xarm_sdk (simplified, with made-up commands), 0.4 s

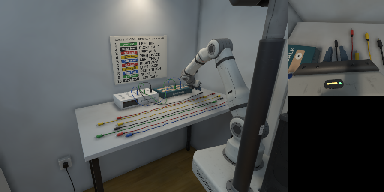R 675 -151 54, 29 -71 -64, -92 -38 0, 23. Base. Camera -399 573 427, 92 -22 -32, -24 -97 -4
arm.set_servo_cartesian([675.0, -151.0, 53.7, 179.6, -49.8, -67.2])
arm.set_gripper_position(181)
base.move(0.0, 0.0, 0.0)

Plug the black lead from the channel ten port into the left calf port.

arm.set_servo_cartesian([676.4, -152.6, 49.7, 179.8, -49.8, -67.3])
